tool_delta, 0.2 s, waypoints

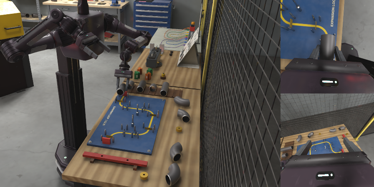R -178 411 1241, 79 51 -35, -40 -2 -92, 110. L -99 745 1533, -9 88 -46, -98 0 21, 48. Base. Camera 818, 1 45 89, 100 -2 0

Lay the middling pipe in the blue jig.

R500500500500500500500 L500500500500500500490 B500500500
